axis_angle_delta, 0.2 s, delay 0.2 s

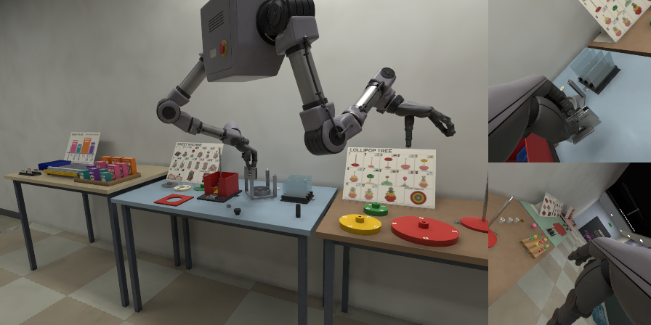R 480 -356 394, 5 -39 -92, 70 -64 31, 96, tips 15 -12 123, 26 105 124, 5 106 125, -16 106 122, -40 102 103. L 212 358 210, 0 0 -100, -94 -34 -1, 5, tips 15 -37 124, 21 -58 125, 5 -58 125, -12 -43 56, -28 -40 51. Base. Camera -470 -911 524, 45 87 -20, 89 -46 -4

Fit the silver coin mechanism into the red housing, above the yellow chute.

right position: 0.0 0.2 0.0; rotation: 0.92 -0.37 0.12 0.1; thumb: 0.0 0.0 0.0
left position: 0.0 0.2 0.1; rotation: 0.98 0.16 -0.15 0.1; gripper: 0.0; thumb: 0.4 -2.9 -1.4; index: -0.1 1.6 -0.7; middle: 0.0 1.5 -0.8; ring: 0.0 0.1 0.1; little: 0.0 0.0 0.0
base: 0.7 10.8 7.9
